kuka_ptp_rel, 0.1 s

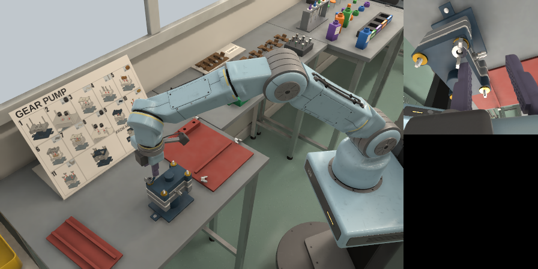R joints -9 48 -12 68 -12 77 -57, 693 30 145, 1 0 -100, 54 -84 0, 38. Torso joints 532. Base. Camera 640 688 884, -9 -73 -68, -99 12 0

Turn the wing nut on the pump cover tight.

PTP_REL {A1 -0.61, A2 0.54, A3 0.07, A4 -1.16, A5 -0.26, A6 0.75, A7 0.57}
